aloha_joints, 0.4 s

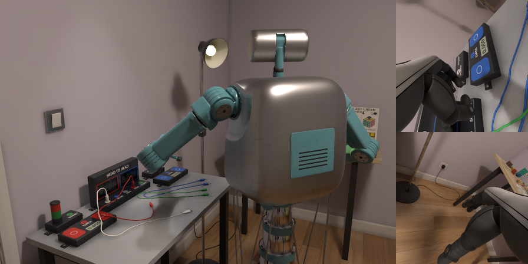R joints -14 38 -7 104 21 -43 20, 367 -360 -12, 0 0 -100, 100 0 0, 96, tips 15 -12 123, 21 106 124, 4 106 125. L joints 27 47 -37 97 22 -49 14, 536 333 100, 22 28 -94, -92 37 -10, 10, tips 17 -29 107, 18 -65 108, 6 -44 75. Torso joints 377. Base. Camera -921 712 657, 90 -37 -23, -38 -92 -1
[0.463, 0.828, -0.652, 1.698, 0.379, -0.856, 0.240, 0.10, 0.017, -0.029, 0.107, 0.018, -0.065, 0.108, 0.006, -0.044, 0.075, -0.248, 0.662, -0.114, 1.812, 0.374, -0.755, 0.348, 1.00, 0.015, -0.012, 0.123, 0.021, 0.106, 0.124, 0.004, 0.106, 0.125, 0.377, 0.000, 0.000, 0.000]

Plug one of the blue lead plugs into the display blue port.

[0.455, 0.693, -0.602, 1.709, 0.457, -0.925, 0.393, 0.10, 0.017, -0.029, 0.107, 0.018, -0.065, 0.108, 0.006, -0.044, 0.075, -0.248, 0.662, -0.115, 1.811, 0.375, -0.754, 0.348, 1.00, 0.015, -0.012, 0.123, 0.021, 0.106, 0.124, 0.004, 0.106, 0.125, 0.377, 0.000, 0.000, 0.000]
